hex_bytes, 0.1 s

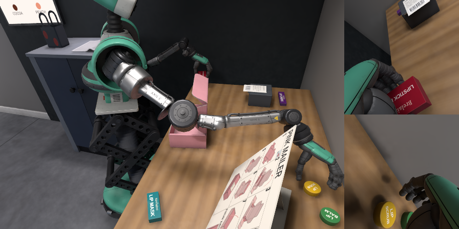R 402 600 442, -14 90 -42, 95 0 -33, 71, tips 15 3 124, 21 90 125, 4 90 125, -12 91 122, -27 86 109. L 134 557 1209, 0 100 0, -99 0 15, 45, tips 15 -14 124, 21 -74 126, 3 -74 125, -13 -74 121, -27 -90 109. Base. Camera 649, -5 57 82, 100 9 0

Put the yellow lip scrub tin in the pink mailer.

82E7FA85280080080058B8028208007FF7DC8008017DD8008017DA8008017ED801800800800800800800AF0800800800800800800800800800800800800800800800800800800
